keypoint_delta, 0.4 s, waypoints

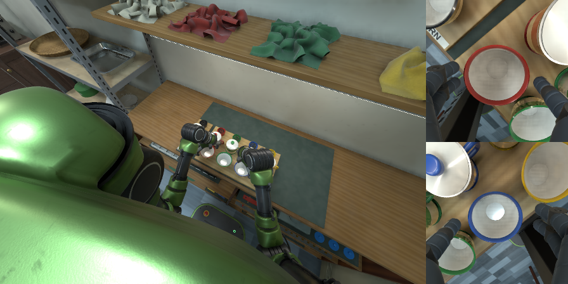R 163 680 268, 14 99 1, 42 -5 -91, 97, tips 0 -58 145, 12 57 147, -12 56 147. L -31 705 372, -7 99 8, 95 4 32, 97, tips 0 58 145, 12 -56 146, -12 -57 147. Base. Camera 1630, 0 86 51, 100 0 0

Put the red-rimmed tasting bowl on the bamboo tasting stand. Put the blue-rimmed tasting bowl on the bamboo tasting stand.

R607430493498499509514501507t500500500i500500500m500501500 L508419528507499501494499512t500500500i500500500m500500500 B500500500
